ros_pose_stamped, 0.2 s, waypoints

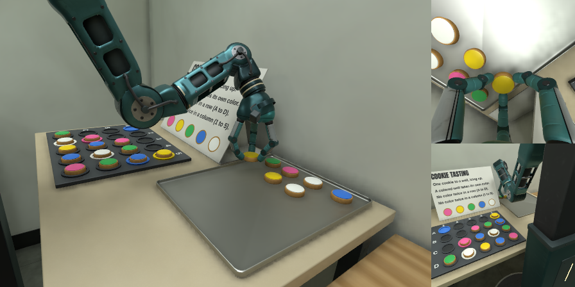R 493 -69 55, 0 0 -100, -35 94 0, 40, tips 0 -28 152, 25 14 151, -24 14 152. Base. Camera 91 -558 296, 48 81 -33, 87 -49 5
pose: {position: {x: 0.4929, y: -0.0689, z: 0.0546}, orientation: {x: -0.177, y: 0.984, z: -0.002, w: 0.002}}
gripper: {position: 0.0399}
thumb: {thumb_x: 0.0000, thumb_y: -0.0282, thumb_z: 0.1516}
index: {index_x: 0.0247, index_y: 0.0143, index_z: 0.1515}
middle: {middle_x: -0.0243, middle_y: 0.0140, middle_z: 0.1515}
base: {forward: 0.0000, left: 0.0000, turn_left: 0.000}

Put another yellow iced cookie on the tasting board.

pose: {position: {x: 0.4517, y: -0.0747, z: 0.0612}, orientation: {x: -0.208, y: 0.978, z: 0.002, w: -0.003}}
gripper: {position: 0.0254}
thumb: {thumb_x: 0.0000, thumb_y: -0.0225, thumb_z: 0.1498}
index: {index_x: 0.0165, index_y: 0.0095, index_z: 0.1486}
middle: {middle_x: -0.0144, middle_y: 0.0087, middle_z: 0.1479}
